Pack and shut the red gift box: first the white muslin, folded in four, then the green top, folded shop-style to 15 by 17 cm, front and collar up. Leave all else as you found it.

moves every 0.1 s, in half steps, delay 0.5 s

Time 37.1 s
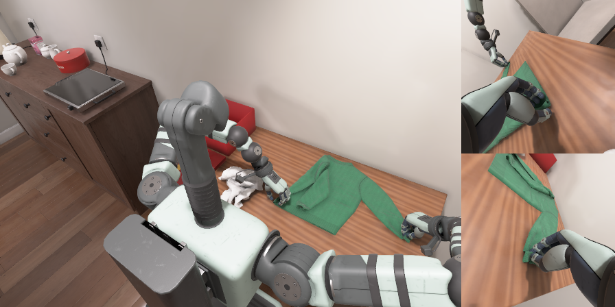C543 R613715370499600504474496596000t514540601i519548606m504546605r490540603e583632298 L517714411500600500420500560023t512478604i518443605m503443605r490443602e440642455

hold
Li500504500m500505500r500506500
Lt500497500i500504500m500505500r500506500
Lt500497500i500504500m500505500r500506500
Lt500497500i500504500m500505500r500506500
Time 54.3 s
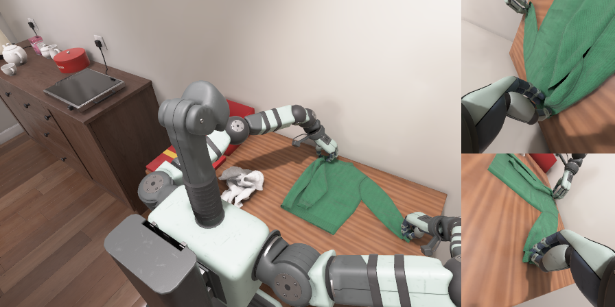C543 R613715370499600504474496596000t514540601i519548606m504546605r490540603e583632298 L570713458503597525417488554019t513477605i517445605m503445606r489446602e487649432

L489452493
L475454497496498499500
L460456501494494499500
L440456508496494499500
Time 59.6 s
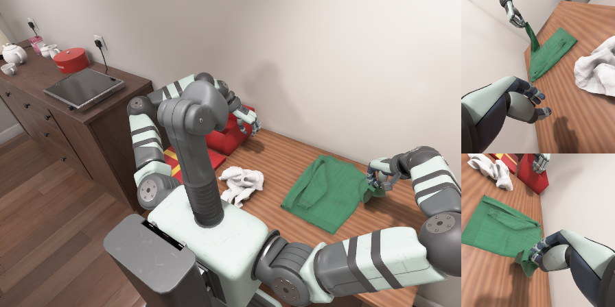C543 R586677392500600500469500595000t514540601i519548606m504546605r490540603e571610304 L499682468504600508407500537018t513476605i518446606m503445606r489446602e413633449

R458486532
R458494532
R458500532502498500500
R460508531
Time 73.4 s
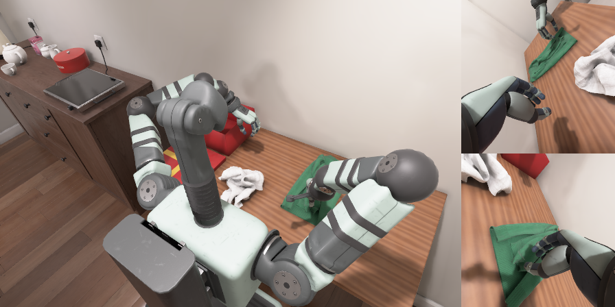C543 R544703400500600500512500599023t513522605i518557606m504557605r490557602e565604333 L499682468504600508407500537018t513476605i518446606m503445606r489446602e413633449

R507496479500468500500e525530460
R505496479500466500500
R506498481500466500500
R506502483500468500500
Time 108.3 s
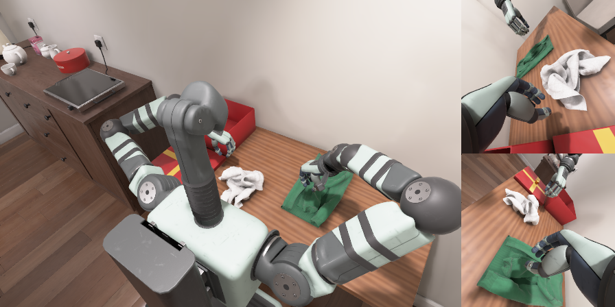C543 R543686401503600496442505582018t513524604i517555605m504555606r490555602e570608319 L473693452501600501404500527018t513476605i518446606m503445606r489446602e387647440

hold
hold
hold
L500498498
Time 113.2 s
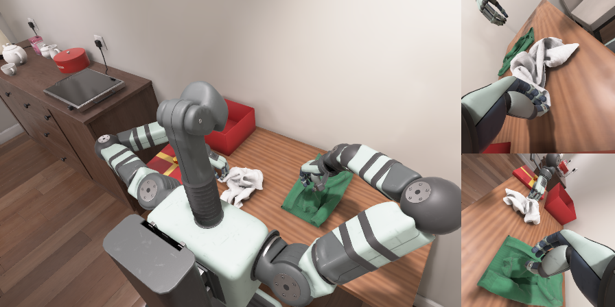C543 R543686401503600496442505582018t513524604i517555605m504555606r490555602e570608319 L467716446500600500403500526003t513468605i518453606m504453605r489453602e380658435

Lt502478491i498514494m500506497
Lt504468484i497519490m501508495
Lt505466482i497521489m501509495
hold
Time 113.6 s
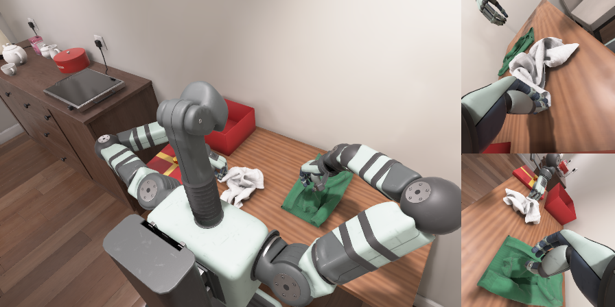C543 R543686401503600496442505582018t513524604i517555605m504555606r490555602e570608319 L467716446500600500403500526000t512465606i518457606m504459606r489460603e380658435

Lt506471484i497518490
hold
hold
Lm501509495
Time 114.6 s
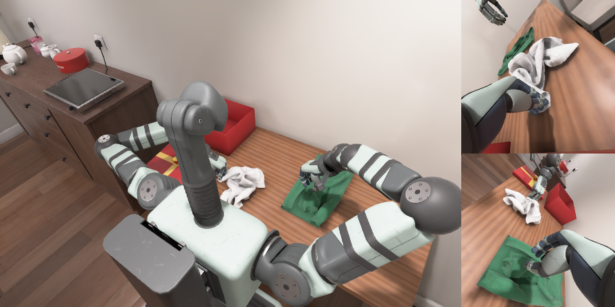C543 R543686401503600496442505582018t513524604i517555605m504555606r490555602e570608319 L466716446500600500403500526000t512457603i519460605m504460605r489462603e380658435

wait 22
L498496496498500498500t504474485i496516491m500508495r500499500
L498492496497500494500t502489494i498505497m499500498r500494500
L500490498499500492500t501511501i500490501m500489500r500487501
L498490498499500492500t501524502i499483501m501484501r500480501
L495490491499500490500t501522502i500486501m500489501r500485501
L492492485497500490500t502520503i500488501m500492501r501492499
L492496485497500492500t501508500i500495500m500495500
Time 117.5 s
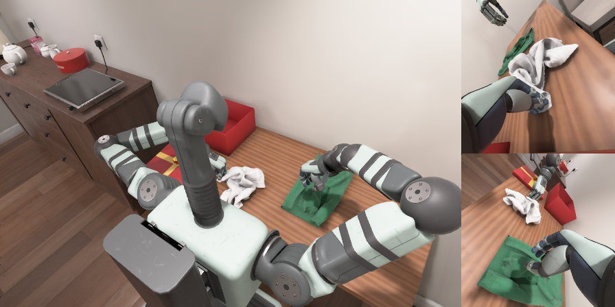C543 R543686401503600496442505582018t513524604i517555605m504555606r490555602e570608319 L466716446501600499403501526000t512456603i519461605m503460605r489462602e380658435

L495500489499500494500
L497506494499500496500t500502500
L499510496
hold
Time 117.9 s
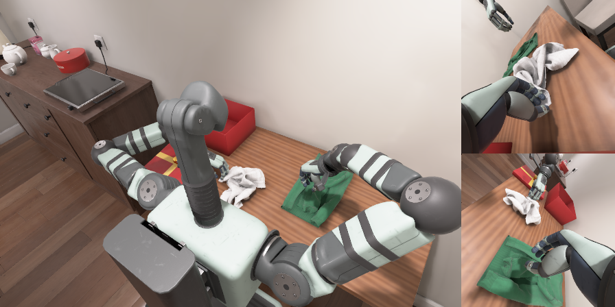C543 R543686401503600496442505582018t513524604i517555605m504555606r490555602e570607319 L466714444508600498404508526015t512474604i518446605m503447605r489443603e377661432

hold
L500500498
hold
hold
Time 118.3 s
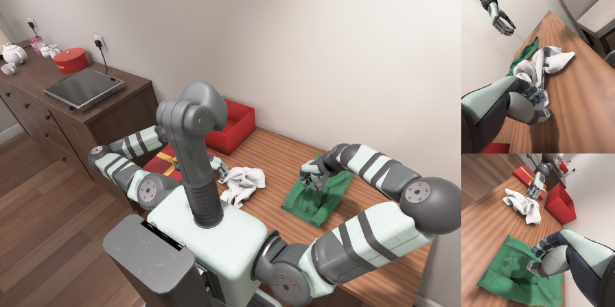C543 R543686401503600496442505582018t513524604i517555605m504555606r490555602e570608319 L465715443512599496404512525023t513479604i518443605m503443605r490443602e375664429

hold
hold
L500500498
L500502498
L500504498
hold
hold
L500502498
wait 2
Lt499500500
hold
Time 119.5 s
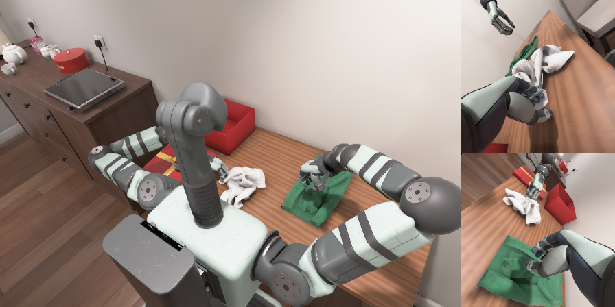C543 R543686401503600496442505582018t513524604i517555605m504555606r490555602e570607319 L465715443511599497404512525024t513479604i518443605m503443605r490443602e375664429

hold
L504502498
L507502495
L509500493
L511500493
L511500493t500498500
L511500493
L511500493
L511500493
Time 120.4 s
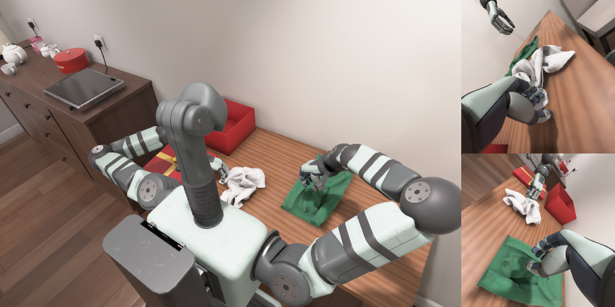C543 R543686401503600496442505582018t513524604i517555605m504555606r490555602e570608319 L465715443511599497404512525025t513480604i518443605m503443605r490443602e375663429

L507500495
L503500496
Lt501499500
hold
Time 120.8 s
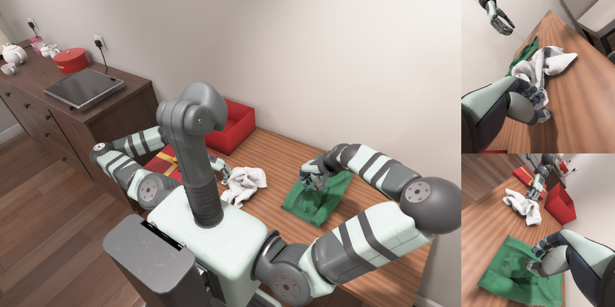C543 R543686401503600496442505582018t513524604i517555605m504555606r490555602e570608319 L468715442511599496404512525024t512479604i518443605m503443605r490443602e376662431

hold
hold
L502500498502500504500
L502502498503500508500t501500500
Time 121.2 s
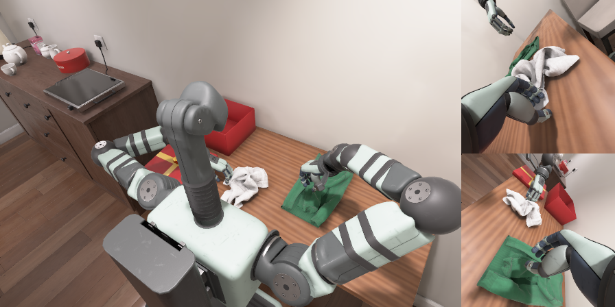C543 R543686401503600496442505582018t513524604i517555605m504555606r490555602e570608319 L469715441511599496404512525023t512479604i518443605m503443605r490443602e377661432

L502502498503500510500
Lt501500500
Lt501501500
L500502498
hold
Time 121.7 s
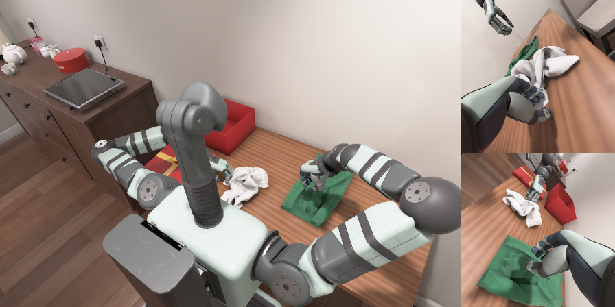C543 R543686401503600496442505582018t513524604i517555605m504555606r490555602e570608319 L470715441509600497404510526023t512478604i518443605m503443605r490443602e378661432

L500502498500500502500
hold
hold
Lt501502501
hold
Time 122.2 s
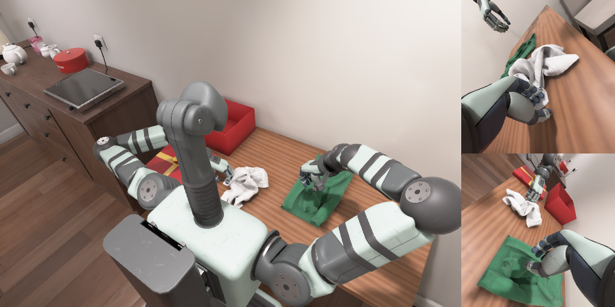C543 R543686401503600496442505582018t513524604i517555605m504555606r490555602e570608319 L470716441506600498404506526023t513478604i518443605m503443605r490443602e379659434

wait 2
L500502498502498504500
L500504498503498506500
hold
L498502498
Lt501503500i499499500
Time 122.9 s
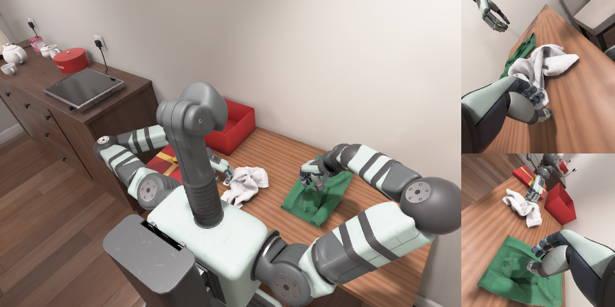C543 R543686401503600496442505582018t513524604i517555605m504555606r490555602e570608319 L470716441505600499404505526023t513478605i518443605m503443605r490443602e380658435

hold
hold
hold
hold
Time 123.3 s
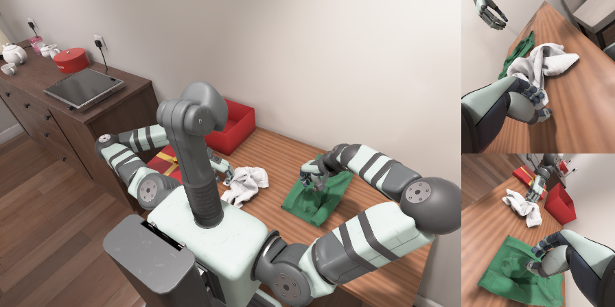C543 R543686401503600496442505582018t513524604i517555605m504555606r490555602e570608319 L470716441502600500403502525023t513478605i518443605m503443605r490443602e381657436

Lt500497500i500503500m500503500r500504500
Lt500495500i500505500m500505500r500505500
Lr500505500
Lt500495500i500505500m500505500r500505500
Lt500495500i500505500m500505500r500505500
Lt500495500i500505500m500505500r500505500
Lt500494500i500505500m500505500r500505500
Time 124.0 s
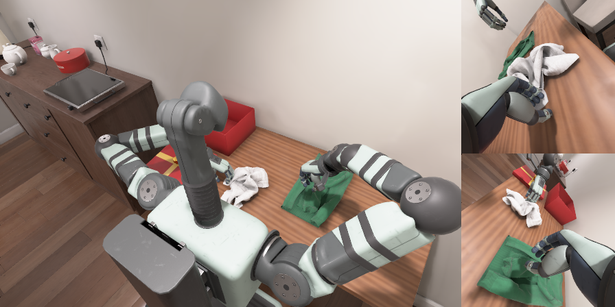C543 R543686401503600496442505582018t513524604i517555605m504555606r490555602e570608319 L470716441502600500403502525023t513479604i517444605m503444605r490444602e381658435

Lt500493500i500506500m500505500r500505500
Lt500493499i500506500m500505500r500505500
Lt500492499i500506499m500505500r500506500
Lt500492499i500506498m500505500r500506500
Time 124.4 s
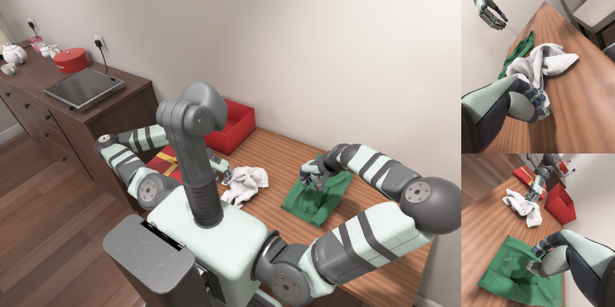C543 R543686401503600496442505582018t513524604i517555605m504555606r490555602e570608319 L469716441502600500403502525013t513476605i517450605m503450605r490450602e381658435

Li500506499m500505500
Lt500494500m500504500
Lt500493499
Lt500492499i500502500
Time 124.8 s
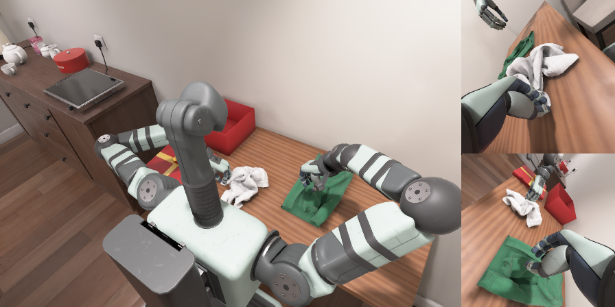C543 R543686401503600496442505582018t513524604i517555605m504555606r490555602e570608319 L470716441502600500403502525002t513470605i517455606m503456605r490456603e381658435

Lt502484494i499508497m501505498
Lt503473487i498514493m501508495
L500502498t505465481i497520489m502510494
Lt505468483
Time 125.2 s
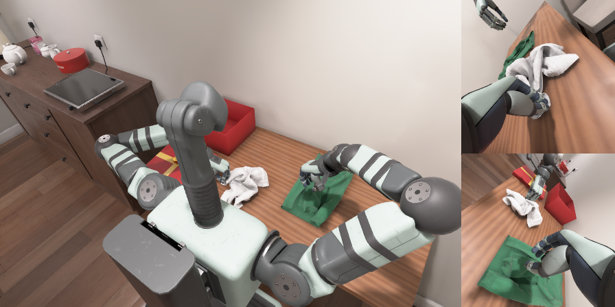C543 R543686401503600496442505582018t513524604i517555605m504555606r490555602e570608319 L470716441503600500403502525000t512467606i518459605m503461606r490461603e381658435

hold
hold
hold
hold
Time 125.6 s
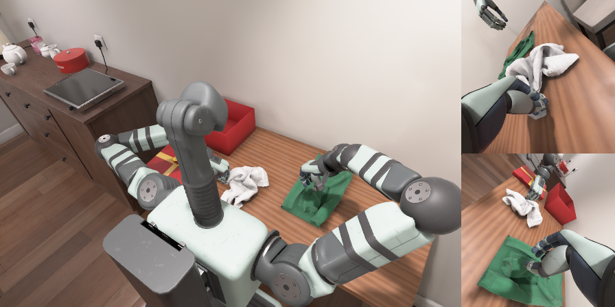C543 R543686401503600496442505582018t513524604i517555605m504555606r490555602e570608319 L470716441502600500403502525000t512462605i518459605m505462605r490462602e381658435

L498494500t505476486i497517491m502507496
L498486500500500502500t503490494i498507496m501499499r499493501
L498478500t502514502i500489501m500483501r499480501
L500474498500502502500t502527502i500480501m500477501r499477500
L500470498t501531503i501478501m500476501r500482500
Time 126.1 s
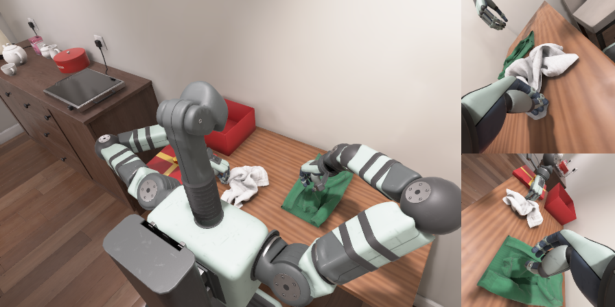C543 R543686401503600496442505582018t513524604i517555605m504555606r490555602e570608319 L470716441502600500403502525000t511456603i518460605m503463605r490462602e381658435

L502468500500500502500m501486501r501493499
L506470497t500513500i499491499m501492499r501494499
L510470497
L512472496m500497500
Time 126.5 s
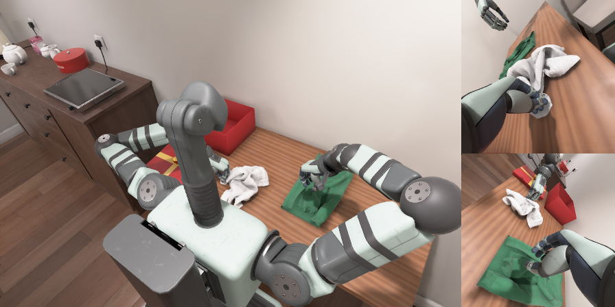C543 R543686401503600496442505582018t513524604i517555605m504555606r490555602e570608319 L469713441502600500403502525000t511455602i518458605m503459605r489455603e381657435

L512476498i500499500
L512480498
L510482499
L506490497
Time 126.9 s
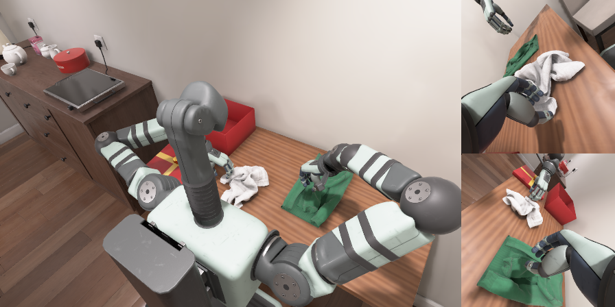C543 R543686401503600496442505582018t513524604i517555605m504555606r490555602e570607319 L470707441500600500403500526035t512484605i518436606m503438605r490438603e382655436

hold
hold
hold
L498500502500508500500t500503500i500497500m500497500r500496500
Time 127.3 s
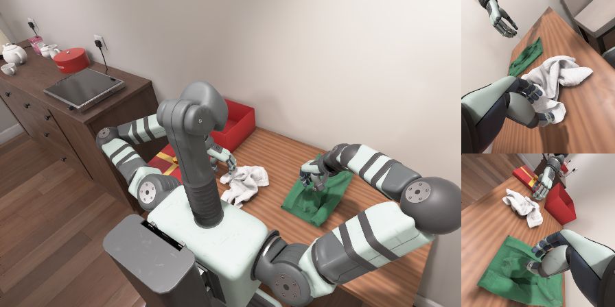C543 R543686401503600496442505582018t513524604i517555605m504555606r490555602e570607319 L472702441500600500403500526040t512487604i518434605m503435605r490434602e384652438

L497502506500516498500t500504500i500496500m500496500
L495506509498524496500i500497500
L493512509497528494500
L493520509497530494500
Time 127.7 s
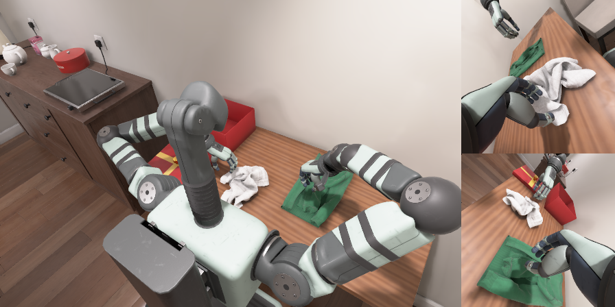C543 R543686401503600496442505582018t513524604i517555605m504555606r490555602e570607319 L473701441500600500403500526040t512487604i518434605m503435605r490434602e384651438

L495524509499530494500
L497530506499524496500
L499534504500514498500
L498536502500506500500
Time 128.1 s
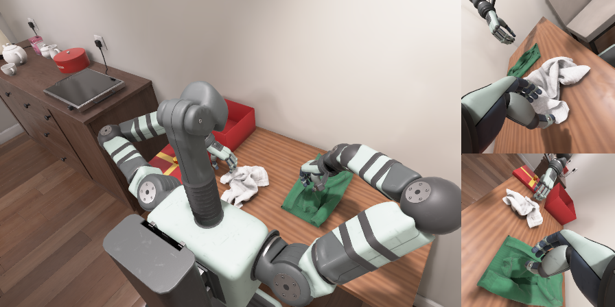C543 R543686401503600496442505582018t513524604i517555605m504555606r490555602e570607319 L472702443502600498408503539046t512490604i518431605m503431605r490431602e385651439

L498534502
L500520500
L500506498
hold
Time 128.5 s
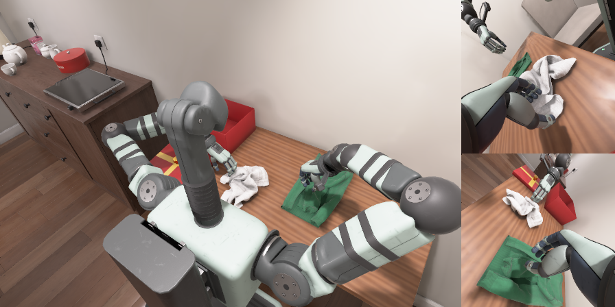C543 R543686401503600496442505582018t513524604i517555605m504555606r490555602e570607319 L472708445505600496417507556047t512490604i518431605m503431605r490431602e388650441

hold
hold
hold
L500500498
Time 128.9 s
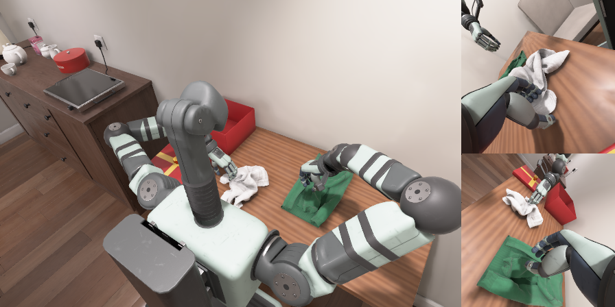C543 R543686401503600496442505582018t513524604i517555605m504555606r490555602e570607319 L471714445505600496418507557047t512490604i518431605m503431605r490431602e389651442

L500502498
L500504498
hold
L500502498
hold
Lm500500499
L500500498
L500502498
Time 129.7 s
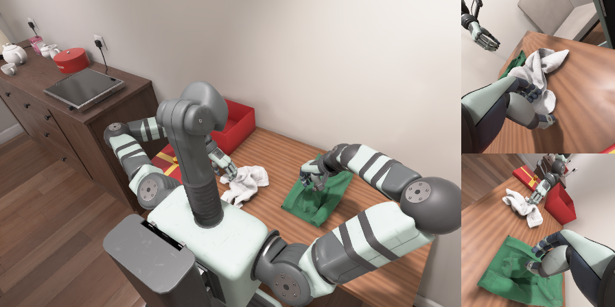C543 R543686401503600496442505582018t513524604i517555605m504555606r490555602e570607319 L471715445505600496418507557047t512490604i518431605m503431605r490431602e389651442

hold
Li500499500
Lm500500501
hold
Lt500498500i500502500m500501501r500502500
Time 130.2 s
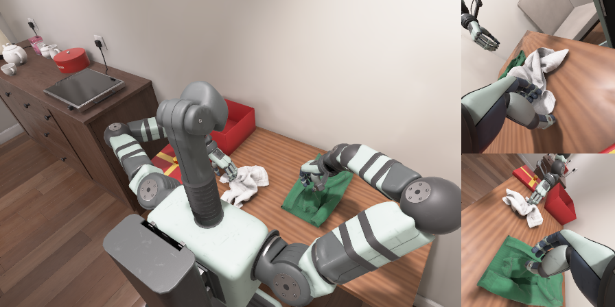C543 R543686401503600496442505582018t513524604i517555605m504555606r490555602e570607319 L471715445505600496418507557047t512491604i518431605m503431605r490430602e389651442

Lt500495500i500505500m500505500r500505500
Lt500495500
Lt500495500i500505500m500505500r500505500
Lt500496500i500505500m500505500r500505500
Lt500496500i500505500m500505500r500505500
L500500498t500496500i500505500m500505500r500505500
Lt500496500i500505500m500505500r500505500
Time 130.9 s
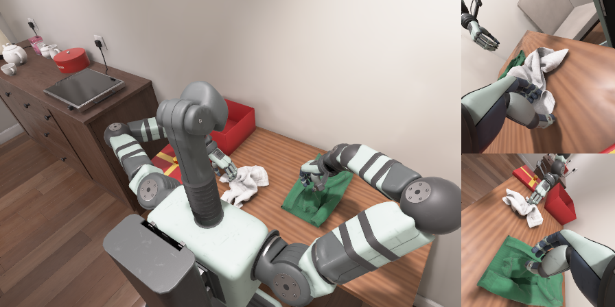C543 R543686401503600496442505582018t513524604i517555605m504555606r490555602e570607319 L471715445505600496418507557043t512488604i518433605m503433605r490433602e389651442

L500502498t500496500i500505500m500505500r500505500
Lt500496500i500505500m500505500r500505500
Lt500496500i500505500m500505500r500505500
Lt500496500i500505500m500505500r500505500
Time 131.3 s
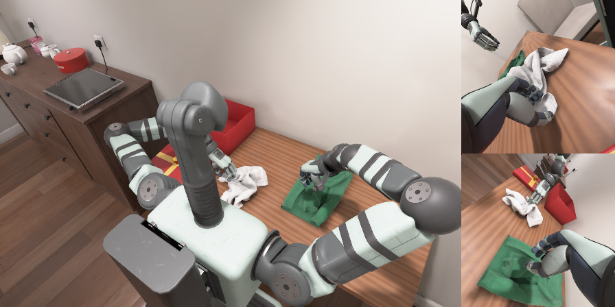C543 R543686401503600496442505582018t513524604i517555605m504555606r490555602e570607319 L471715445505600496418507557034t513484604i518438605m503437605r490438602e389651442

Lt500496500i500505500m500505500r500505500
Lt500496500i500505500m500505500r500505500
Lt500496500i500505500m500505500r500505500
Lt500495500i500505500m500505500r500506500
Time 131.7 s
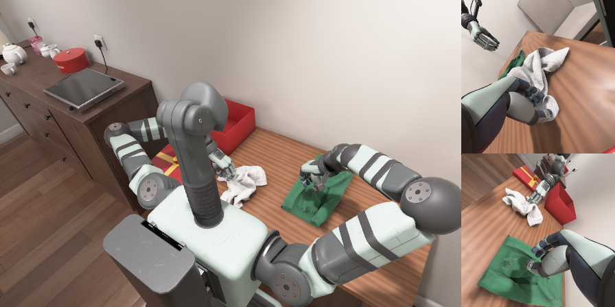C543 R543686401503600496442505582018t513524604i517555605m504555606r490555602e570607319 L472715445506600496418507557023t513479604i518444605m503443605r490445602e389651442

L498504498t500495500i500506500m500505500r500506500
Lt500495500i500506500m500505500r500506500
L498502498t500494500i500506499m500505500r500506499
Lt500494500i500507498m500505500r500506499
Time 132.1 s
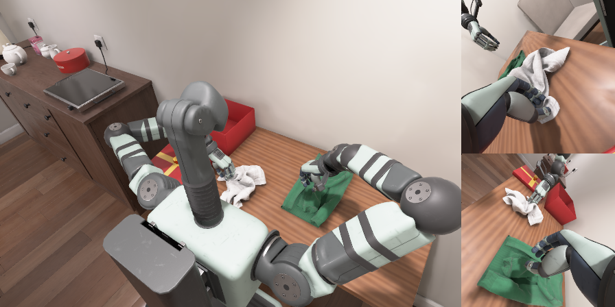C543 R543686401503600496442505582018t513524604i517555605m504555606r490555602e570607319 L472715445506600496418507557013t513475605i518450605m503448605r490450602e389651442

Lt500492499m500500499
Lt501490497i499506498m501504498
Lt502478491i498511495m501507497
L500502498t504468484i497517491m501510496
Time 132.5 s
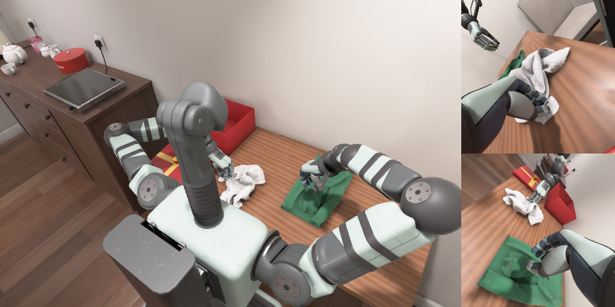C543 R543686401503600496442505582018t513524604i517555605m504555606r490555602e570607319 L472715445506600496418507557005t513471605i518455606m503452606r490457603e389651442

L500500498t505467482i498519490m500509496
Lt506468483
hold
Lt506473485
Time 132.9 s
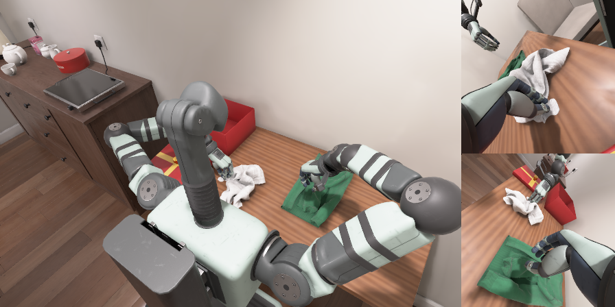C543 R543686401503600496442505582018t513524604i517555605m504555606r490555602e570608319 L471715445505600496418507557001t512470606i518458605m503454605r490462602e389651442

Li498510494
Lt506482490
hold
hold
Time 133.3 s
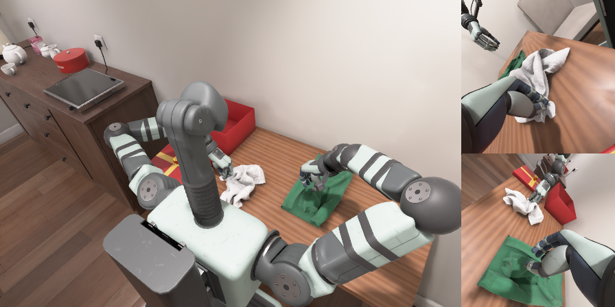C543 R543686401503600496442505582018t513524604i517555605m504555606r490555602e570608319 L471715445505600496418506557000t510461602i517465602m502455605r490462602e389651442

L500502498
Lt506483489
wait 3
L500502498t505485491
hold
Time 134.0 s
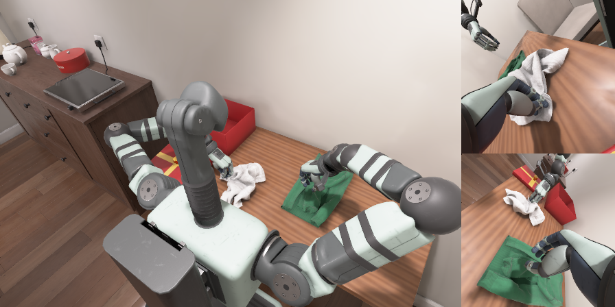C543 R543686401503600496442505582018t513524604i517555605m504555606r490555602e570607319 L471715445505600496418506557000t510455600i517466602m502457604r490462602e389651442

Lm502506497
hold
hold
hold
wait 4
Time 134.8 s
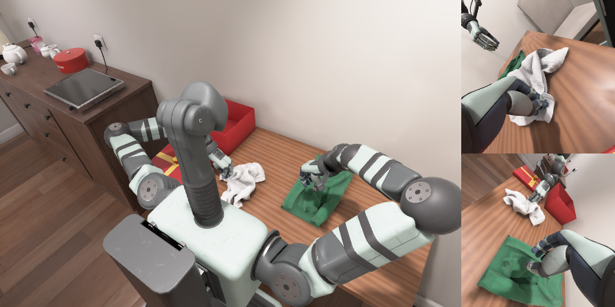C543 R543686401503600496442505582018t513524604i517555605m504555606r490555602e570607319 L472715445505600496418506557000t511453599i517466602m503458604r490462602e389651442

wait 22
L500496498t504489493i498508496m500504498r499498501
L500488498t502503500i500497500m500495500r499490501
L500482498502500502500t501520505i500483503m500487502r499482501
L500478498t501527506i501480503m500484502r499483500
L500474498502500504500t501526506i500478504r501488500
L500472498502496504500i501479505m500488502r501493499
L499472496502492504500i500488501
L497472494502488502500r500498500
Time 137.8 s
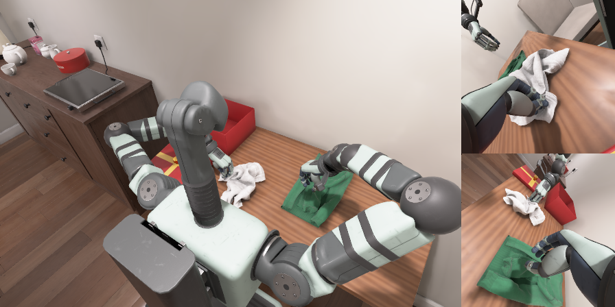C543 R543686401503600496442505582018t513524604i517555605m504555606r490555602e570608319 L472714445505600496418506557000t512454599i518464602m503457603r489457602e389651442

L495474495500488502500t500502500
L495478495501488504500
L495482493502490504500
L495484495502492502500
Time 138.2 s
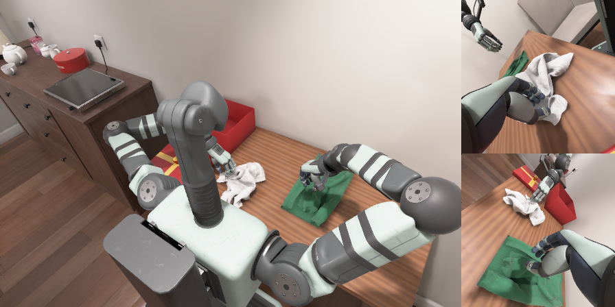C543 R543686401503600496442505582018t513524604i517555605m504555606r490555602e570607319 L471709445503600498417503555022t512477604i518444605m503442605r489442602e389649442

L498490496
hold
hold
L510494497t500503500i500498500m500498500r500498500
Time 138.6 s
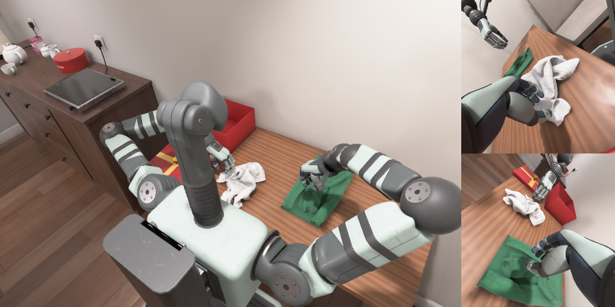C543 R543686401503600496442505582018t513524604i517555605m504555606r490555602e570607319 L470704445500600499412501548026t512480604i518441605m503441605r489440602e387649440

L520488495t500506500i500494500m500494500r500495500
L526484495500502500500t500509500i500491500m500491500r500491500
L528482494t500511500i500489500m501489500r500489500
L531484494500502500500t500512500i500489500m501489500r500489500
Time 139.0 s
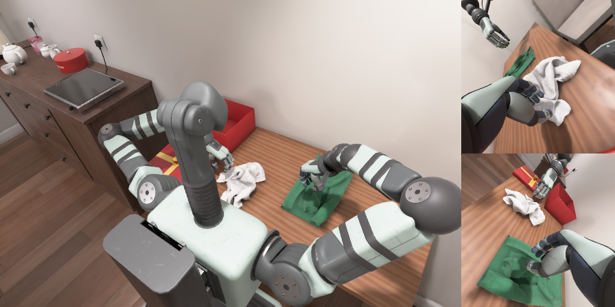C543 R543686401503600496442505582018t513524604i517555605m504555606r490555602e570607319 L470702444500600500411500545026t512480604i518441605m503441605r489440602e386649439

L536484495t500512500i500489500m500489500r500489500
L540486495500502500500t500512500i500489500m500489500r500489500
L544488494t500509500i500491500m500491500r500491500
L548494494500504500500
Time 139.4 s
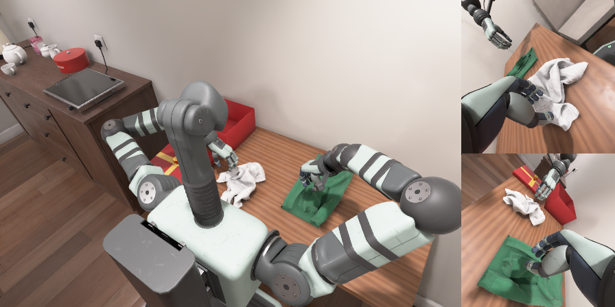C543 R543686401503600496442505582018t513524604i517555605m504555606r490555602e570607319 L474700444500600500411500546036t512485604i518436605m503436605r489436602e389647441

L550498494
L556502493500504500500
L560506494502504498500
L554510495502506498500
